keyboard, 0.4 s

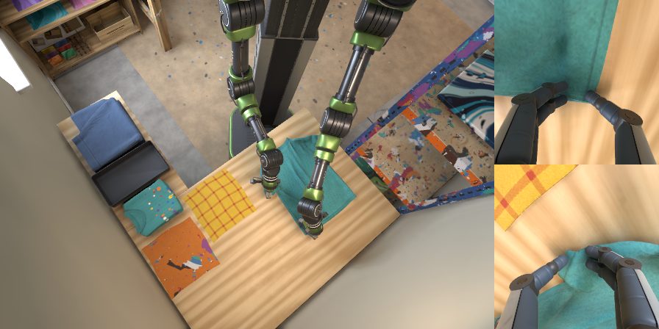R 189 1379 315, 0 100 0, -7 0 100, 25, tips 0 -22 145, 12 21 147, -12 21 147. L 369 1380 128, 0 100 0, 56 0 -83, 25, tips 0 22 146, 12 -21 147, -12 -21 147. Base. Camera 1399, 7 95 30, 100 -7 0

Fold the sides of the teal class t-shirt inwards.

R> a1 r1 w2 x10 thumb 0 5 0 index 0 -6 0 middle 0 -8 -1 L> a1 w2 x11 thumb 0 -6 0 index 0 5 0 middle 0 6 0
